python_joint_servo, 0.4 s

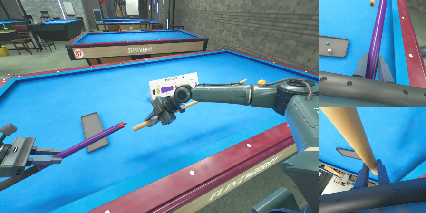R joints 85 57 -98 99 103 -39 -72, 533 -171 148, 33 58 -74, -88 -10 -47, 19. L joints 73 55 -87 84 -41 59 -84, 498 172 147, 0 -83 -56, -100 0 0, 23. Torso joints 372. Base. Head -24 36. Camera 109 -36 555, 74 -33 -59, -41 -91 0
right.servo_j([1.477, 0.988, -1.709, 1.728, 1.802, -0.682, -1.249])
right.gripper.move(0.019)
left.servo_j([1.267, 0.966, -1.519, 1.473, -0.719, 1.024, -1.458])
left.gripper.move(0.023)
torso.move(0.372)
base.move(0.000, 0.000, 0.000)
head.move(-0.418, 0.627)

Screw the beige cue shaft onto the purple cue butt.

right.servo_j([1.553, 1.156, -1.718, 1.991, 1.443, -0.581, -1.109])
right.gripper.move(0.000)
left.servo_j([1.270, 0.966, -1.521, 1.475, -0.723, 1.024, -1.454])
left.gripper.move(0.000)
head.move(-0.416, 0.627)
